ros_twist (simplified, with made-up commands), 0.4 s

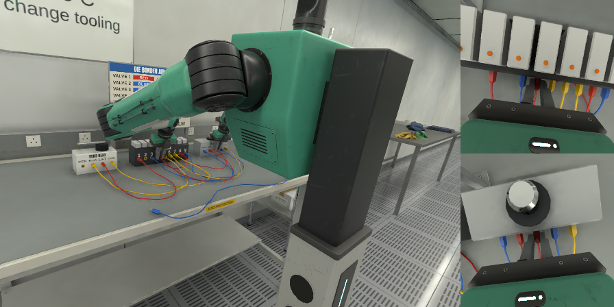R 733 -315 46, 34 -1 -94, 0 -100 1, 13. L 736 33 46, 34 0 -94, -1 -100 -1, 13. Base. Camera -347 573 457, 70 -65 -29, -65 -75 11

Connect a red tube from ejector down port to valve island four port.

right_twist: {linear: {x: 0.021, y: -0.001, z: 0.001}, angular: {x: 0.00, y: 0.00, z: 0.00}}
right_gripper: {position: 0.000}
left_twist: {linear: {x: 0.020, y: 0.001, z: 0.001}, angular: {x: 0.00, y: 0.00, z: 0.00}}
left_gripper: {position: 0.000}
cmd_vel: {linear: {x: -0.002, y: 0.000}, angular: {z: -0.001}}
